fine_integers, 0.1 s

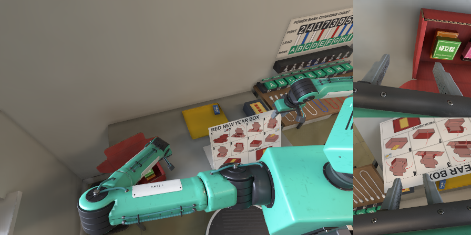R 432 -45 1146, 22 3 -98, -15 99 -1, 37. L 339 535 926, 20 10 -97, -43 90 1, 77. Base. Camera -135 406 1872, 63 3 -78, -2 -100 -5
43162,-4539,114633,-2248,29095,173,3695,33869,53478,92604,-6353,28513,869,7720,0,0,0

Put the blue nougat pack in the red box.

43181,-4530,114628,-2250,29097,178,3695,38002,48574,92384,-5765,28637,783,7278,-3,-3,-1
